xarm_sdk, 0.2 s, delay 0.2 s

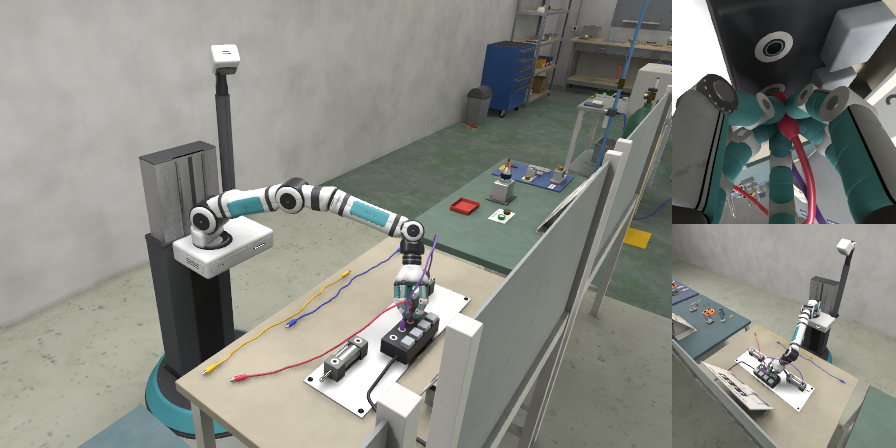R 839 135 86, 38 -49 -78, 46 -63 62, 12, tips 0 -13 141, 13 -3 146, 11 11 144, -10 9 145, -11 -3 146. Base. Camera 1399 -951 1009, -55 69 -46, 77 64 3
arm.set_servo_cartesian([839.2, 135.3, 85.5, 141.7, -0.6, 36.7])
arm.set_gripper_position(65)
arm.move_thumb(0.0, -13.3, 140.5)
arm.move_index(13.2, -3.4, 145.9)
arm.move_middle(11.1, 11.3, 144.5)
arm.move_ring(-9.7, 8.7, 145.1)
arm.move_little(-11.0, -2.9, 146.4)
base.move(0.0, 0.0, 0.0)

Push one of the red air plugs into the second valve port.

arm.set_servo_cartesian([836.5, 137.5, 66.5, 138.6, -0.4, 36.7])
arm.set_gripper_position(0)
arm.move_thumb(0.0, -7.8, 137.8)
arm.move_index(-12.6, 3.8, 127.1)
arm.move_middle(-5.1, -6.9, 128.6)
arm.move_ring(7.2, -10.3, 127.6)
arm.move_little(15.4, 4.5, 127.2)
